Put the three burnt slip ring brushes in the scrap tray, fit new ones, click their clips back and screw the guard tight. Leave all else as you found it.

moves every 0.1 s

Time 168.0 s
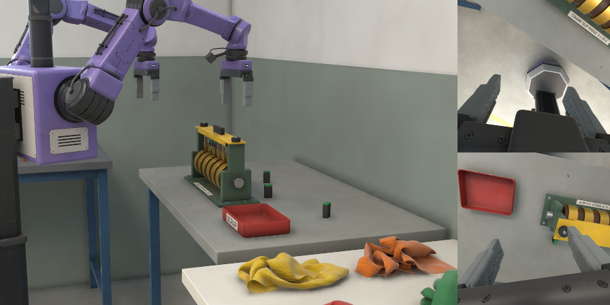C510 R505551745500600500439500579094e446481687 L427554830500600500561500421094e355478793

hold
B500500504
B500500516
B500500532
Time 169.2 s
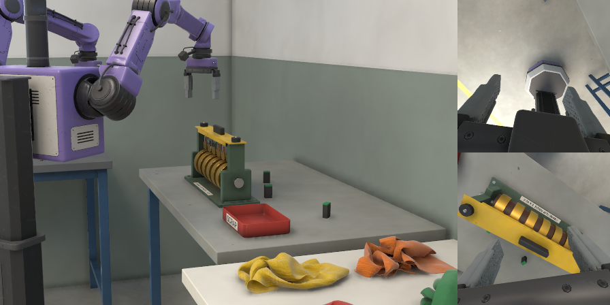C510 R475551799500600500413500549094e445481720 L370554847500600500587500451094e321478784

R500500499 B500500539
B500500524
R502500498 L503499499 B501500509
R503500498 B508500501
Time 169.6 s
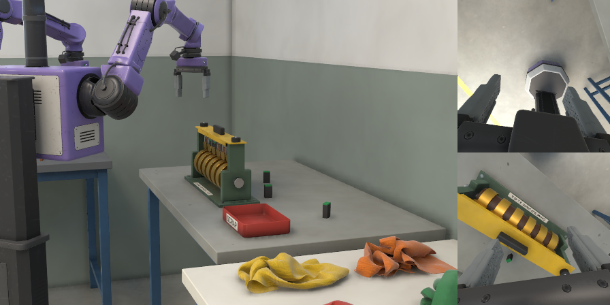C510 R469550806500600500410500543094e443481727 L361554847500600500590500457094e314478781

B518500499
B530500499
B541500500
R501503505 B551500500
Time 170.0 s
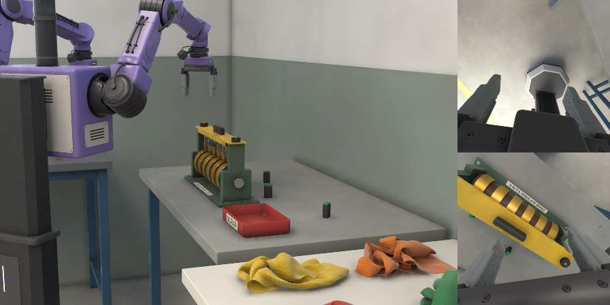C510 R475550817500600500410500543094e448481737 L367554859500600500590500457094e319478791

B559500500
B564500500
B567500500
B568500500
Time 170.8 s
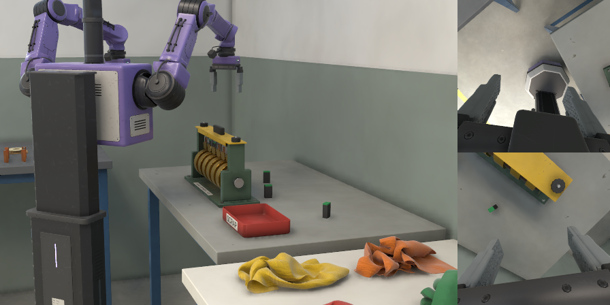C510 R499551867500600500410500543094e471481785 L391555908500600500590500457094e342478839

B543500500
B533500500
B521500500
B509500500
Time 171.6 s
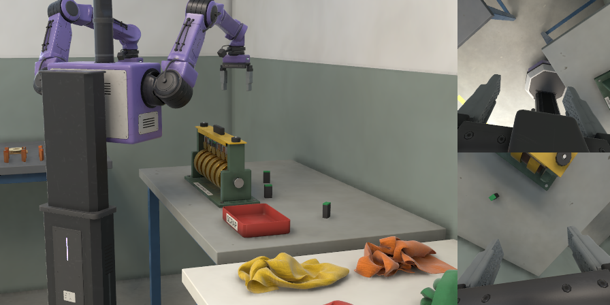C510 R509550871500600500412500548094e478481796 L403554918500600500588500452094e352478854

B500500449
L503500500 B500500440
R501499497 B500500432
B500500426
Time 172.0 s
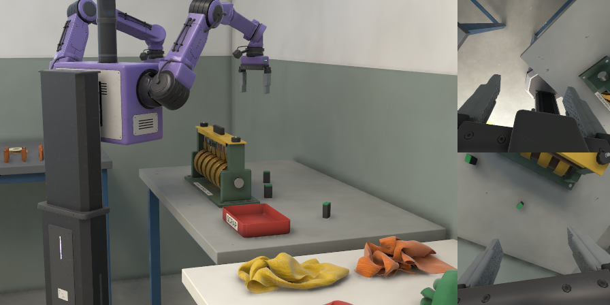C510 R526551849500600500422500563094e481481781 L431554914500600500578500437094e367478860

B500500422
L501500499 B500500421
B500500420
B500500421
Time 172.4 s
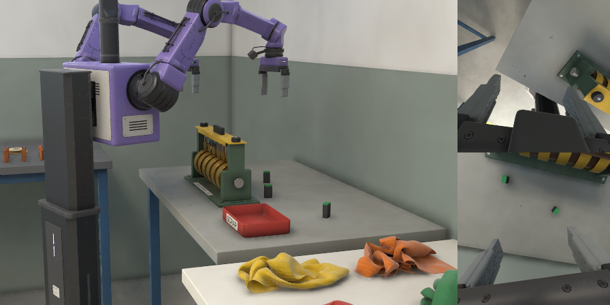C510 R540551816500600500439500579094e481481761 L463555902500600500561500421094e388478864

B500500425
B500500431
B500500438
R499500501 L499500501 B500500446
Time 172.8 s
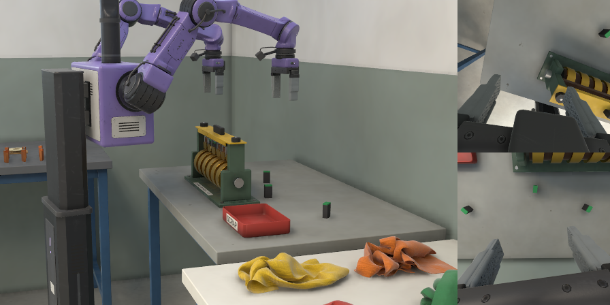C510 R546551786500600500456500590094e477481743 L487554886500600500544500410094e407478864

B500500456
L499500502 B500500467
R499500502 B500500480
B500500492
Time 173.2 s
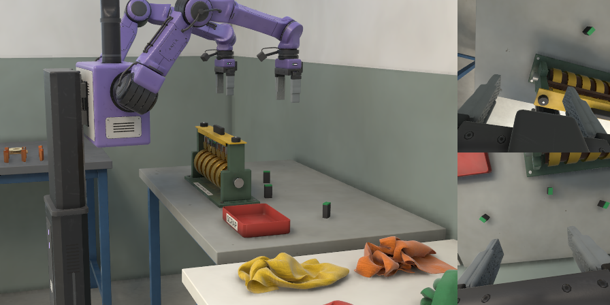C510 R546551773500600500464500593094e473481735 L496554878500600500536500407094e416478862

R499499503 L498500502
hold
R500500501
hold
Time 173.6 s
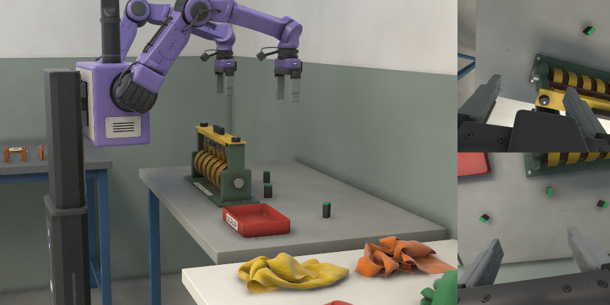C510 R546551774500600500464500593094e473481735 L496554878500600500536500407094e416478862

hold
hold
hold
hold
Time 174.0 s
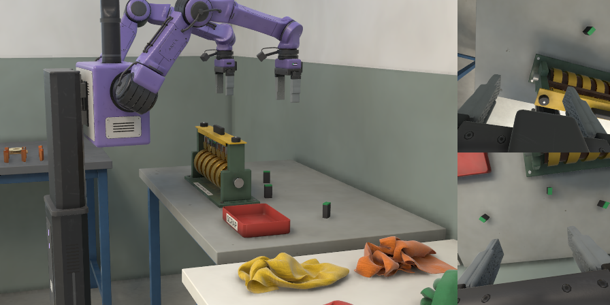C510 R546551774500600500464500593094e473481735 L496554878500600500536500407094e416478862

R493503499500509500460 L497502497500516500460
R486508497500520500460 L495505494500533500460
R474513495500535500460 L492507492500549500462
R466517494500546500486 L491508491500556500500
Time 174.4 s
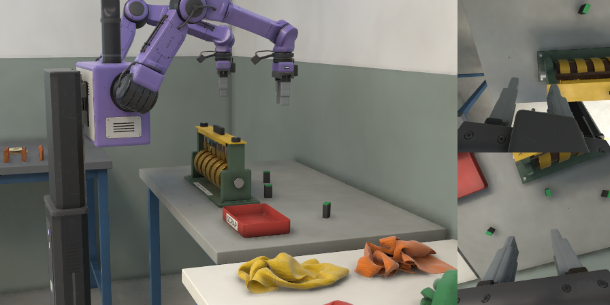C510 R541554773500600500490500600044e469479736 L494556876500600500497500400044e414479866

R460519493500553500500 L490509491500560500500
R459521492500556500500 L490509490500561500500e487514530
R460521492500556500500e462491517 L491509490500561500500
R461522492500556500500e469492506 L491509490500560500500
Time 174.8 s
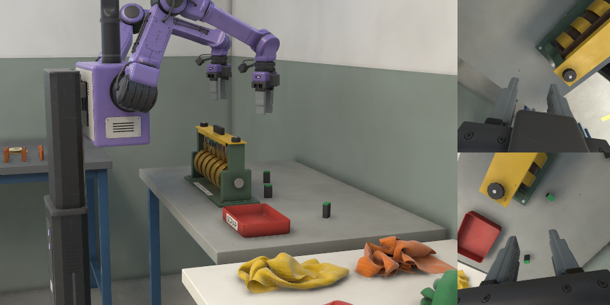C510 R528561771500600500548500588044e456474743 L491559873500600500437500423044e410483876

R461521492500556500500e476491494 L491509490500560500500
R460521492500555501500e481491487 L491509490500559500500
R464519492500549501500e499491463 L492507490500554500500
R470516494500542501500e515493447 L493506492500547500500
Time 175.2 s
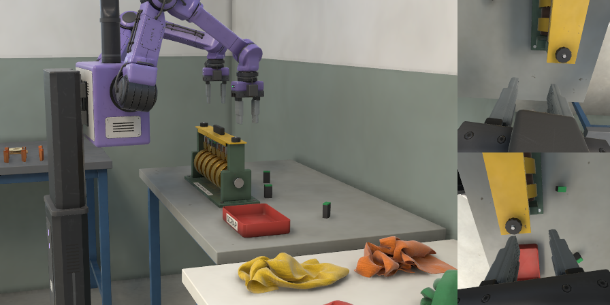C510 R514568769500600500592500540044e448471738 L488562870500600500401500484044e407490885

R476513496500535500500e522497442 L494506492500544500500
R481510497500529500500e518501456 L494507491500548500500
R485508498500523500500e512502471 L493508490500554500500
R490505499500514500500e506502484 L491509491500558500500
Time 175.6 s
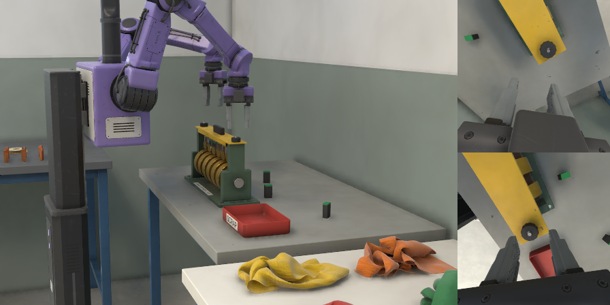C510 R507572768500600500600500503044e455470721 L486564867500600500409500542044e406496891

L490509491500560500500
L490510491500560500500
R500500500 L491509490500561500500
L491509489500560501500
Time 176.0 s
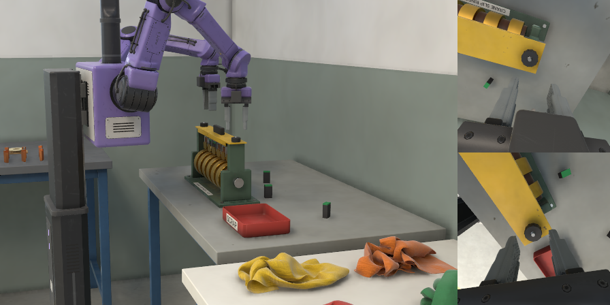C510 R505573768500600500600500497044e455471720 L482568863500600500470500595044e405503896

L491509489500561501500
L491509490500561500500e500521511
L491509491499560500500e499522511
L491508491499554500500e499519509
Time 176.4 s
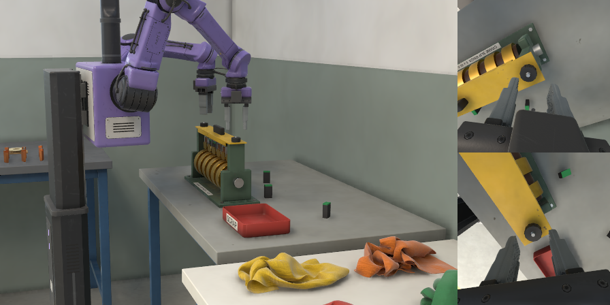C510 R505573768500600500600500497044e455471720 L478571860500600500542500591044e405510900

L493507492500546500500e500514506
L496504495500530500500
hold
hold
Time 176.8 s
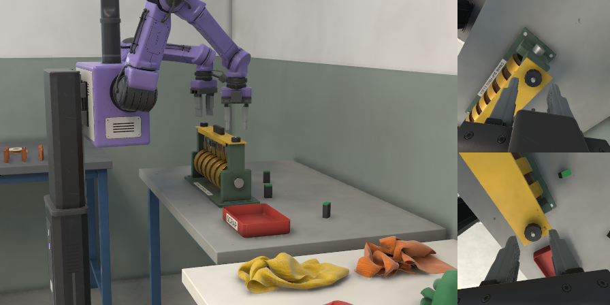C510 R505573768500600500600500497044e455471720 L477573858500600500570500572044e405514901

hold
hold
R499506499 L499506500
R499513499 L499513499
R499520499 L499520499
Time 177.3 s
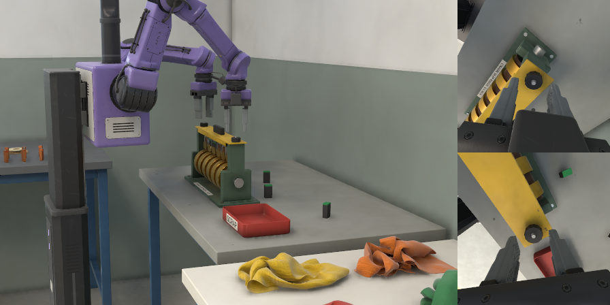C510 R505575767500600500600500497044e456471721 L477575858500600500570500572044e405514902

R500522499 L500522500
R500518500 L500519501
R500513500 L500513501
R499507500 L500507500
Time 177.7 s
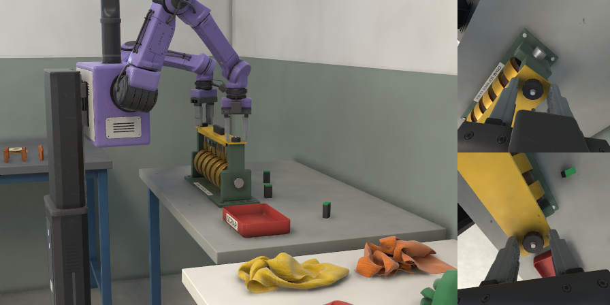C510 R505582768500600500600500497044e459472723 L477582858500600500570500572044e406517902

L499503499
hold
hold
hold
R500499500500500500473 L500499500500500500473
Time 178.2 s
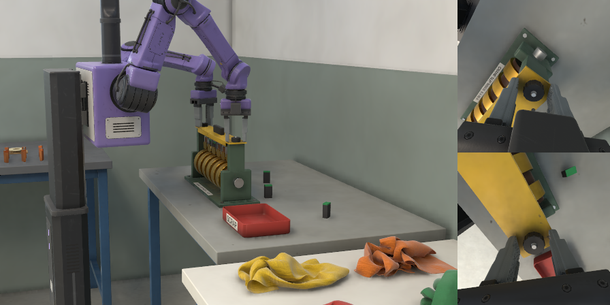C510 R505582767500600500600500497044e459472724 L477582858500600500570500572044e406517902

hold
hold
L500500500
R500500500500491500500 L500500500500491500500
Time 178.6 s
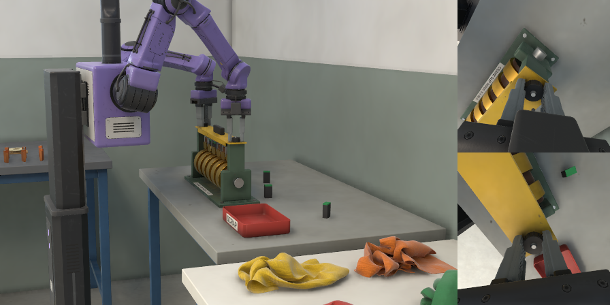C510 R505582767500600500600500497027e459472724 L477582858500600500570500572027e406517902

R500500500500474500500e512504484 L500500500500473500500
R500500500500455500500 L500500500500455500500
R500500500501442500500 L500500500500442500500e500487495
R500500500501435501500 L500500500500436500500
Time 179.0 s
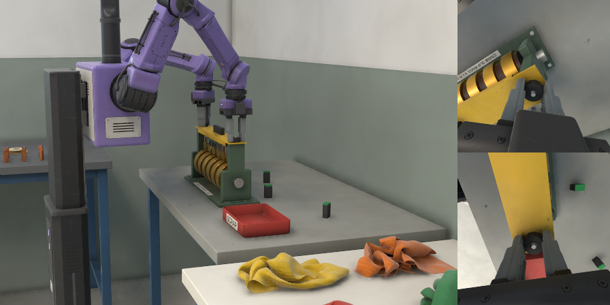C510 R505582767500600500591500541027e464474717 L477582858500600500532500595027e406514901

R500500500500433501500e527519465 L500500500500433500500
R500500500500433501500 L500500500500432500500
R500500500500433501500e527524467 L500500500500432500500e500482491
R500500500500433501500 L500500500500433500500
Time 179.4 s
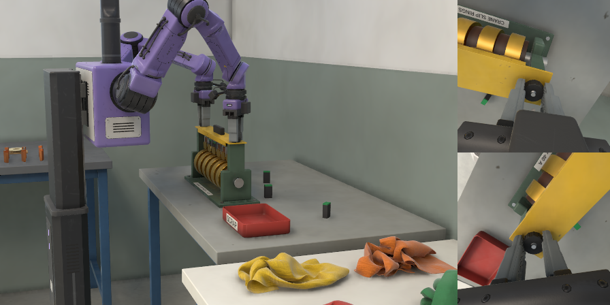C510 R505582767501600500532500595027e472481705 L477582858500600500452500588027e406507898

R500500500500433501500e524527472 L500500500500433500500
R500500500500433501500 L500500500500433500500
R500500500500433501500e521529478 L500500500500432500500e501478485
R500500500500433501500 L500500500500432500500
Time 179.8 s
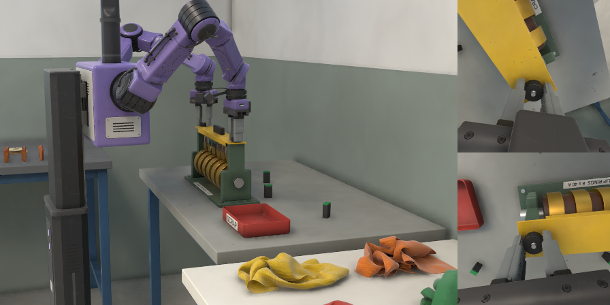C510 R505582767500600500452500588027e480490696 L477582858500600500403500524027e406500894

R500500500500433500500e517528483 L500500500500432500500
R500500500500432500500 L500500500500433500500
R500500500500432500500e514526488 L500500500500433500500e502475476
R500500500500432500500 L499500500500433500500
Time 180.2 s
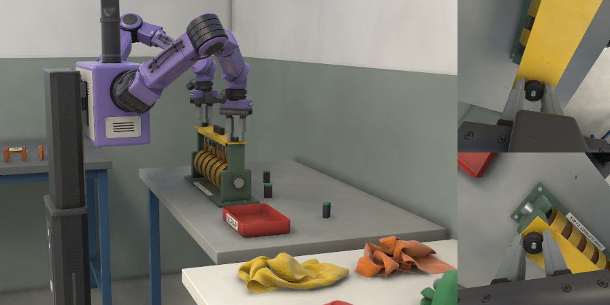C510 R505582767500600500406500534027e485500690 L477582858500600500411500454027e407491886

R500500500500433500500e511524491 L499500500500432500500
R500500500500433500500 L499500500500432500500
R500500500500433500500 L499500500500433500500e506477466
R500500500500432500500 L499500500500433500500
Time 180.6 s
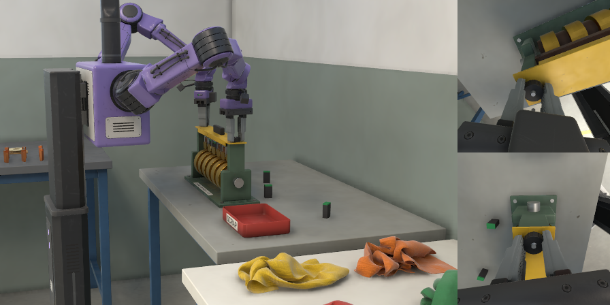C510 R505582767500600500416500445027e489507687 L477582858500600500484500401027e408482875

R500500500500432500500e508521496 L499500500500433500500
R500500500500432500500 L499500500500432500500
R500500500500433500500 L499500500500433500500
R499500500500433500500e505517497 L499499500500433500500e509489461
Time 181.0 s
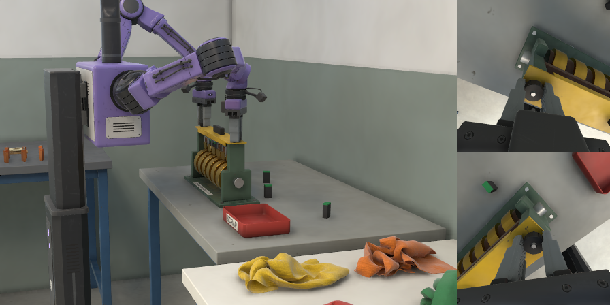C510 R505582767500600500484500401027e491514686 L477582858500600500562500421027e410475861

R499500500500433500500 L499499500500433500500
R499500500500432500500 L499499500500433500500
R499500500500432500500e505517498 L499499500500433500500
R499500500500432500500 L500499500500433500500
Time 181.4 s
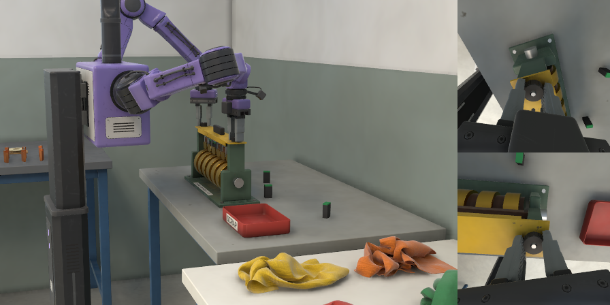C510 R505582767500600500561500421027e493519685 L477582858500600500600500492027e413473847

R500500500500433500500 L500499500500433500500
R500500500500435500500 L500499500500435500500e510502466
R500500500500440500500 L500499500500440500500
R500500500500454500500 L500499500500454500500e505502482
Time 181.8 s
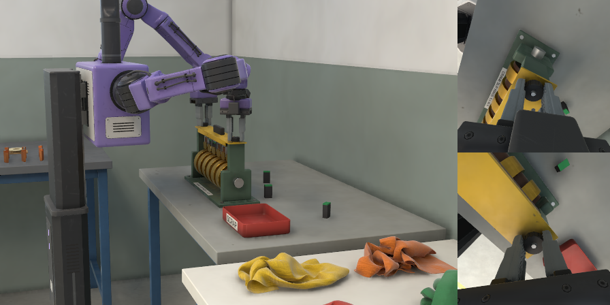C510 R505582767500600500598500480027e494524684 L477582858500600500581500559027e417473835

R500500500500473500500 L500499500500474500500
hold
hold
hold
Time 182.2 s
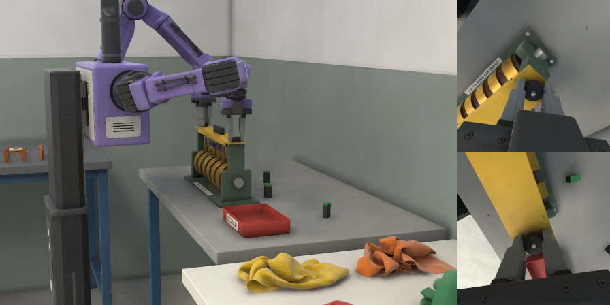C510 R505582767500600500599500512027e494525684 L477582858500600500558500581027e417473832

R500500500500501500510 L500499500500500500510
hold
hold
hold
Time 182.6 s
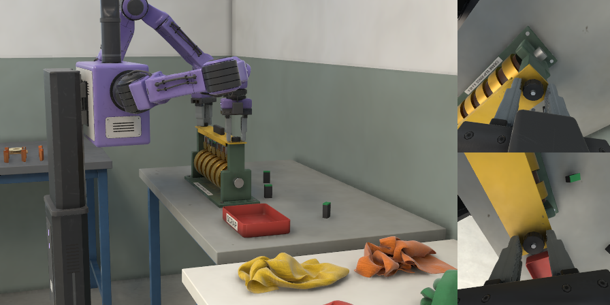C510 R505582767500600500599500511037e494525684 L477581858500600500558500581037e417473832

R499499500500503500500 L500501500500503500500
R499499500500517500500 L499501500500518500500
R500500500500535500500e499496500 L499500500500536500500
R500500500500552500500 L499500500500553500500
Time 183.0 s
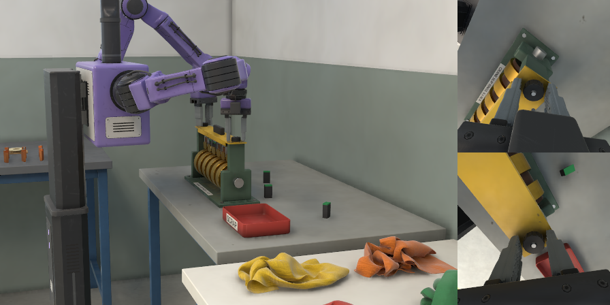C510 R505582767500600500599500486037e494524684 L477582858500600500578500563037e416473835

R500500500500562500500 L500500500500562500500e490499535
R500499500500566500500 L500500500500566500500
R500500500500567500500 L500500500500567500500
R500500500500567500500e496486502 L500500500500567500500e490504540
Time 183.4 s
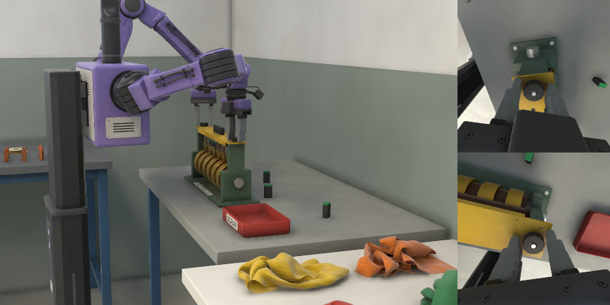C510 R505582767500600500567500426037e493520685 L477582858500600500600500498037e413473847

R500500500500568500500 L500500500500567500500
R500500500500568500500 L500500500500567500500
R499500500500568500500e495484503 L500500500500567500500e491512541
R499499500500567500500 L500500500500567500500
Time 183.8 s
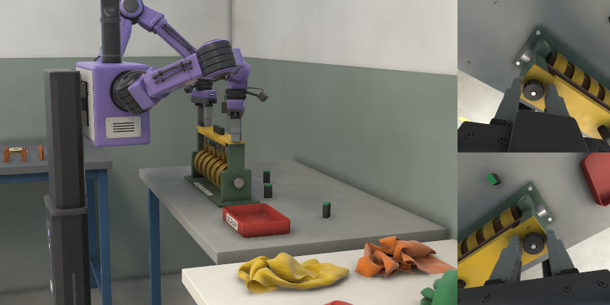C510 R505582767500600500490500400037e491514685 L477582858500600500566500425037e410476862

R499499501500567500500 L500500500500567500500
R500499500500567500500e494482506 L500500500500567500500e492520539
R500500500499568500500 L500500500500567500500
R500500500500568500500e493482506 L500500500500567500500
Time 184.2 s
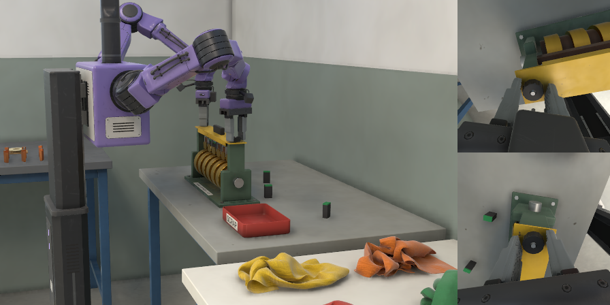C510 R505582767500600500420500440037e489508687 L477582858500600500490500401037e408482876

R500500500500568500500 L500500500500567500500
R500500500500567500500 L500500500500567500500e495527531
R500500500500567500500 L500500500500567500500
R500499500500567500500e489477511 L500500500500567500500
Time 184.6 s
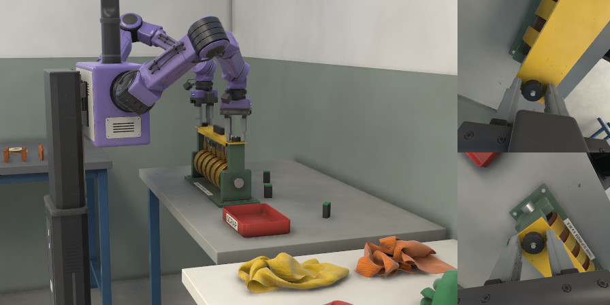C510 R505582767500600500404500528037e486500690 L477582858500600500414500448037e406491887

R500499500500568500500 L500500501500567500500
R500500500500568500500e487476514 L500500500500567500500e497526521
R500500499500567500500 L500500500500567500500
R500500500500567500500 L500500500500567500500
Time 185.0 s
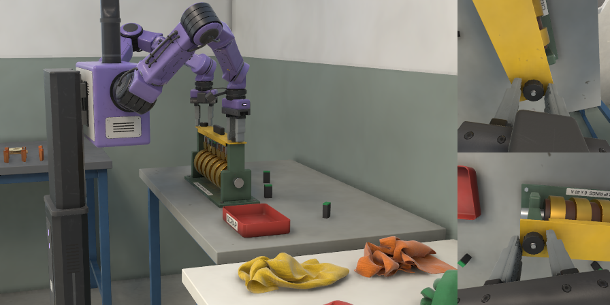C510 R505582767500600500455500590037e481491695 L477582858500600500404499528037e406500894

R500499500500567500500e481474521 L500500500500567500500
R500500500500567500500 L499500500499567500500
R500500500501567500500 L499500500499567500500e499523512
R500500500500567500500 L500500500500568500500
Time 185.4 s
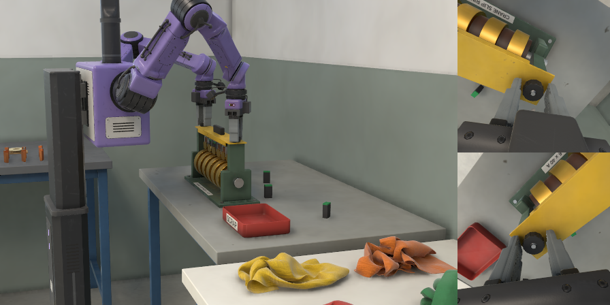C510 R505582767500600500536500593037e474482704 L477582858500600500455500589037e406508899

R500499500500568500500e476479529 L500500500500568500500
R500499500500568500500 L500500500500568500500
R500500500500567500500 L500500500500566500500
R500500499500562500500e477486530 L500500500500562500500
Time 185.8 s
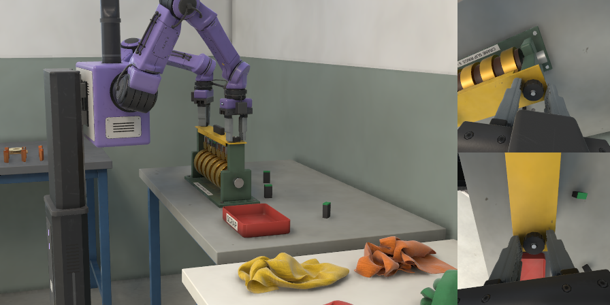C510 R505582767500600500593500537037e465475715 L477582858500600500535500594037e406514901

R500500499500554500500 L500500500500554500500
R500500500500535500500 L500500500500536500500e500512504
R500500500500517500500 L500500499500518500500
hold
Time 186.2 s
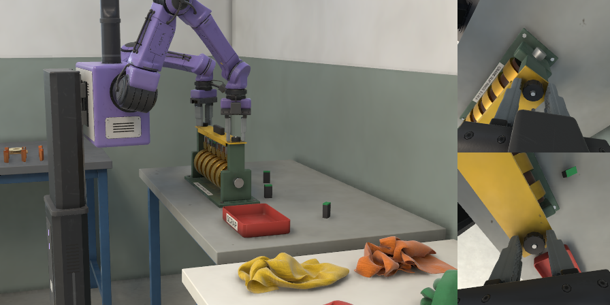C510 R505582768500600500600500497037e460472722 L477582858500600500570500572037e406518903

R501499500500501500480 L500500499499501500480
R500500499
hold
R500500500
R500500500500496500500 L500500500500497500500
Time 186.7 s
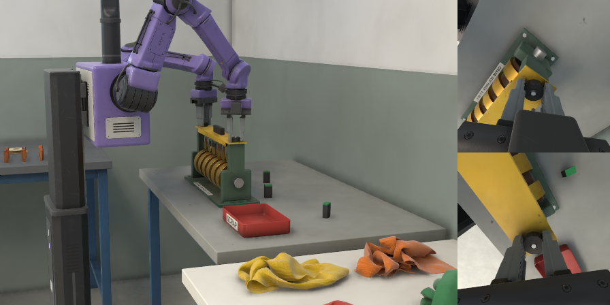C510 R505582767500600500600500496027e459472722 L477582858500600500570500571027e406518903

R500500500500481500500 L500500500500482500500
R500500500500464500500e515505481 L500500500500464500500
R500500500500448500500 L500500500500447500500
R500500500500439500500e524514467 L500500500500438500500
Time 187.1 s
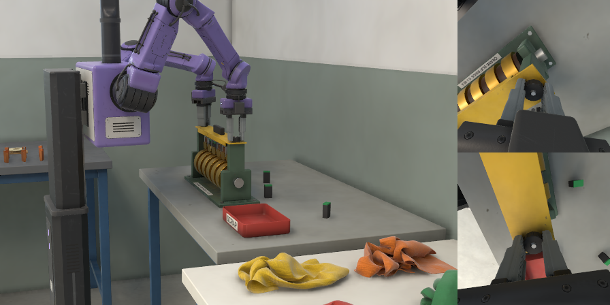C510 R505582767500600500595500532027e463474717 L477582858500600500541500591027e406515902

R500500500500434500500 L499500500500434500500
R500500500501433500500e526521465 L499500500500433500500
R500500500501433500500 L499500500500433500500e499483493
R500500500500433500500 L499500500500433500500
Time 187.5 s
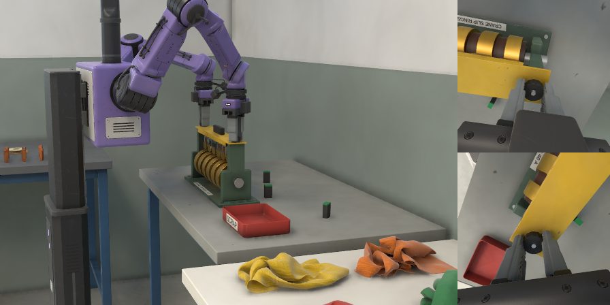C510 R505581767500600500542500591027e472480706 L477582858500600500462500592027e406509899

R500500500500433501500e524527472 L500500500500432500500
R500500500500432501500 L500500500500432500500
R500500500500433501500e521529476 L500500500500432500500e500479487
R500500500500433501500 L500500500500433500500
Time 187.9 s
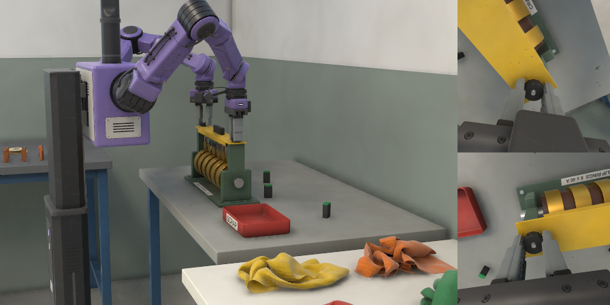C510 R505581767500600500471500596027e479490697 L477582858500600500410500544027e406502895

R500500500500433500500e518528482 L500500500500433500500
R500500500500432500500 L500500500500432500500
R500500500500432501500 L500500500500432500500e501475479
R500500500500433500500 L500500500500432500500
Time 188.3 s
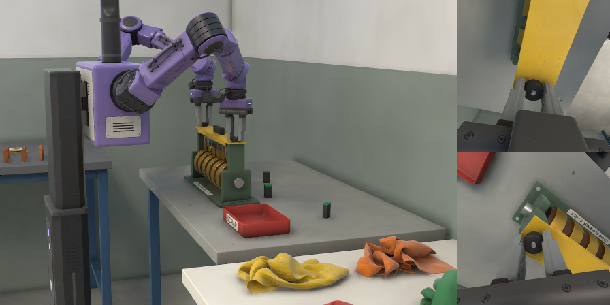C510 R505581767500600500410500544027e485499691 L477581858500600500407500463027e406493889

R500500500500433500500e511524490 L500500500500433500500e503476475
R500500500500433500500 L500500500500433500500
R500500500500432500500e510523493 L500500500500433500500
R500500500500432500500 L500500500500432500500
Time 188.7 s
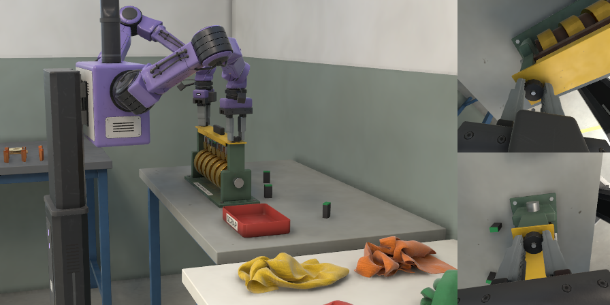C510 R505581767500600500411500454027e489507687 L477581858500600500474500404027e407484879

R500500500500432500500 L500500500500432500500e506479464
R500500500500433500500 L500500500500433500500
R500500500500433500500e506519497 L500500500500433500500
R500500500500433500500 L500500500500433500500
